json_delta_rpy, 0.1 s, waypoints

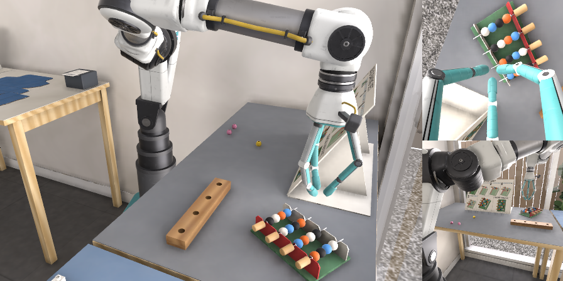R 540 -566 921, 1 0 -100, -96 29 -1, 14, tips 0 -13 200, 12 7 199, -12 7 200. Base. Camera 421 -1143 1283, -15 89 -43, 99 16 0

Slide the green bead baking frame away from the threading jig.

{"done": true}
